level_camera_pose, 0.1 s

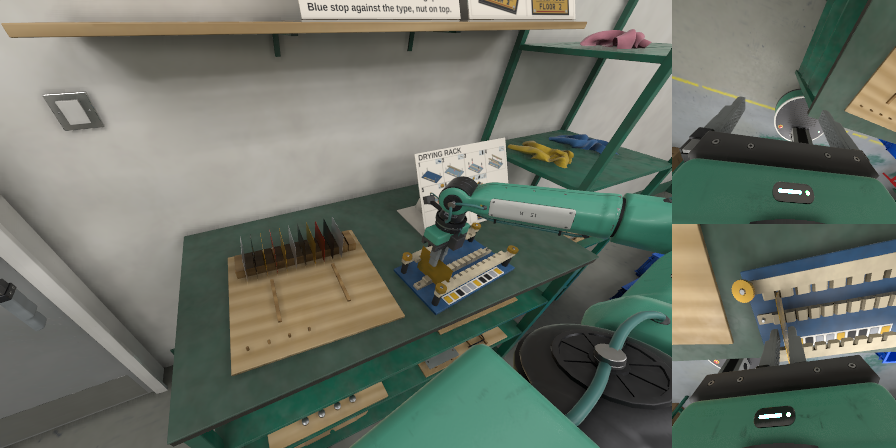R 279 522 500, 0 100 0, 88 0 48, 13. L -508 361 186, 0 100 0, 85 0 53, 110. Base. Head -32 38. Camera 625, 0 62 78, 100 0 0
R570630375500600500588500548013 L373590297500600500585500553110 B500500500 E500500

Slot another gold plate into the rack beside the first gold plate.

R569625375
